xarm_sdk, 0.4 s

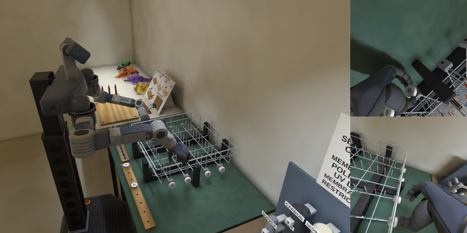R 502 -411 222, -9 22 -97, 99 -9 -12, 46, tips 15 17 124, 24 77 126, 6 77 125, -10 40 66, -21 39 60. L 465 128 71, 16 -99 -1, -17 -4 98, 28, tips 15 -25 124, 24 -67 125, 6 -68 125, -10 -43 56, -22 -42 51. Base. Camera 264 -1349 986, 21 85 -48, 97 -23 0
right.set_servo_cartesian([502.0, -411.3, 222.2, -173.2, -12.1, 83.1])
right.set_gripper_position(404)
right.move_thumb(15.3, 16.5, 124.2)
right.move_index(24.0, 76.9, 125.8)
right.move_middle(6.4, 77.5, 125.3)
right.move_ring(-9.6, 40.3, 65.9)
right.move_little(-21.4, 39.0, 59.6)
left.set_servo_cartesian([465.3, 128.4, 70.7, 90.6, -10.0, 9.3])
left.set_gripper_position(247)
left.move_thumb(14.7, -24.8, 124.1)
left.move_index(23.7, -67.4, 124.9)
left.move_middle(6.3, -68.1, 124.9)
left.move_ring(-9.7, -43.4, 55.7)
left.move_little(-22.1, -42.0, 51.0)
base.move(0.0, 0.0, 0.0)

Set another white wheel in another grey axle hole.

right.set_servo_cartesian([501.8, -411.3, 222.3, -173.3, -12.1, 83.1])
right.set_gripper_position(406)
right.move_thumb(15.4, 16.0, 124.2)
right.move_middle(6.5, 76.9, 125.9)
right.move_ring(-9.7, 40.2, 65.4)
right.move_little(-21.2, 39.0, 59.7)
left.set_servo_cartesian([465.6, 128.3, 70.4, 90.6, -10.0, 9.3])
left.set_gripper_position(305)
left.move_thumb(14.7, -20.8, 124.4)
left.move_index(24.0, -71.3, 125.4)
left.move_middle(6.3, -72.0, 125.2)
left.move_ring(-9.8, -43.7, 55.5)
left.move_little(-21.4, -41.3, 50.9)
